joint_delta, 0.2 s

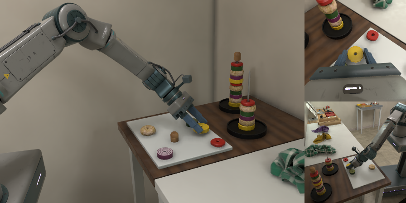R joints -53 61 -18 74 -44 42 -72, 657 345 37, 62 -36 -70, -50 -87 0, 53. Torso joints 542. Camera 395 -552 494, 11 93 -36, 99 -14 -6

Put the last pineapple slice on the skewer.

R507472507503501512474499
